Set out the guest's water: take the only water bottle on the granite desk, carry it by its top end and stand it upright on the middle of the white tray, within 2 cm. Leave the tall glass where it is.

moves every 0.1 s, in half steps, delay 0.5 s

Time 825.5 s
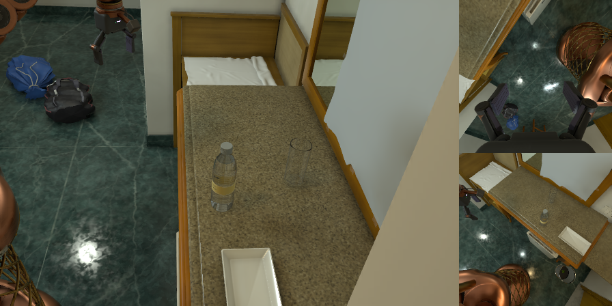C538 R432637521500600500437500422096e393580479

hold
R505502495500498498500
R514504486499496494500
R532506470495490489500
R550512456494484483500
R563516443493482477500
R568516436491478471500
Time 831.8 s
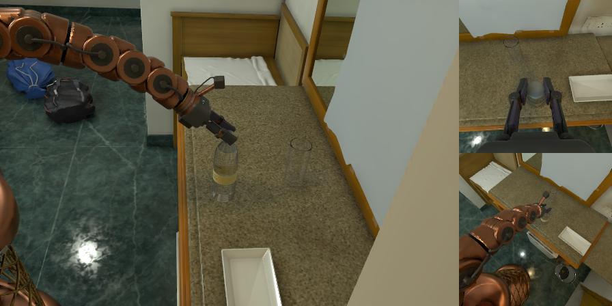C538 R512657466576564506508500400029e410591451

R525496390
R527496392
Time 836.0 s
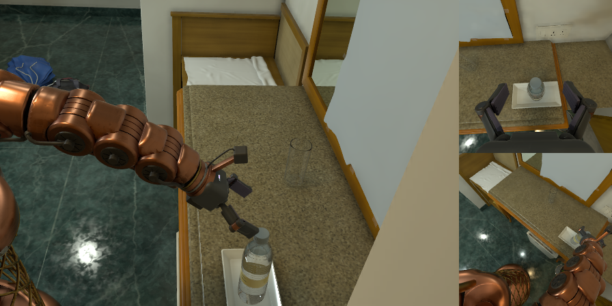C538 R521649395577564505507499400095e415596394

hold
hold
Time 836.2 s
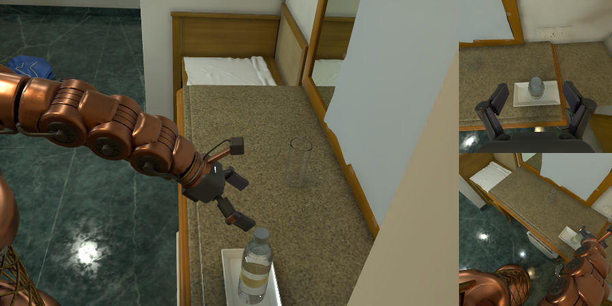C538 R520646395577564506508499400095e413593394

hold
hold
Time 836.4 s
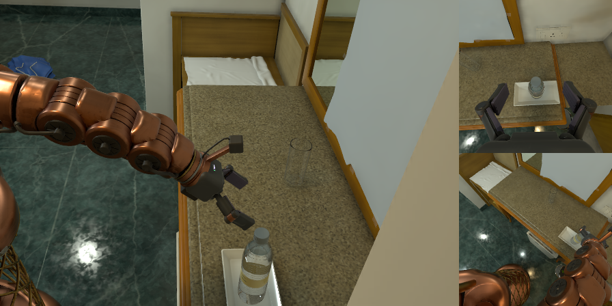C538 R519645395576564506508500400095e412592394

hold
hold
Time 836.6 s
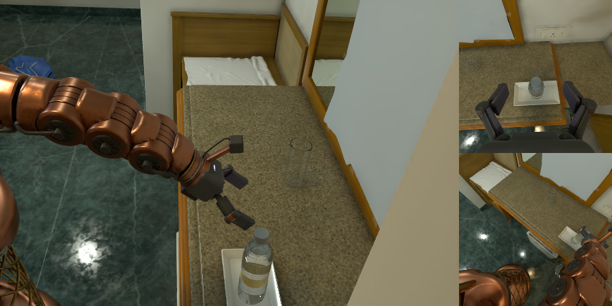C538 R519645395576564506508500400096e412592394

hold
hold
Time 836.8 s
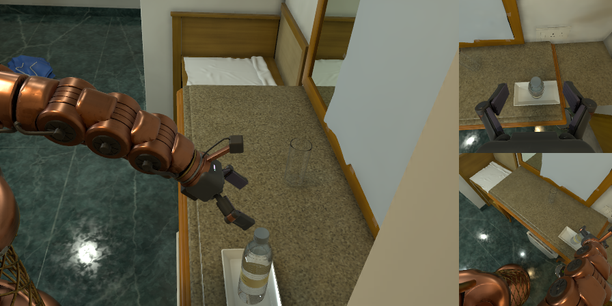C538 R519645395576564506508500400095e412592394

hold
hold
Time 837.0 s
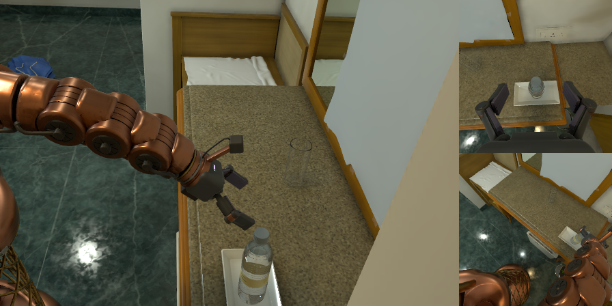C538 R519645395576564506508500400095e412592394

hold
hold
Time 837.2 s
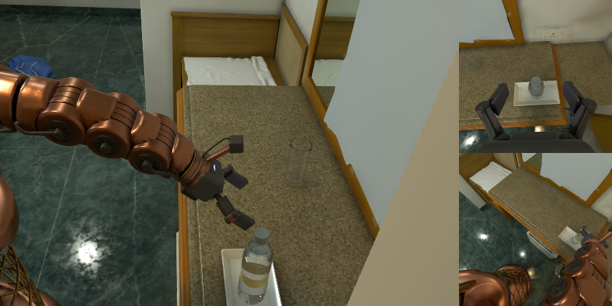C538 R519645395576564506508500400095e412592394

done
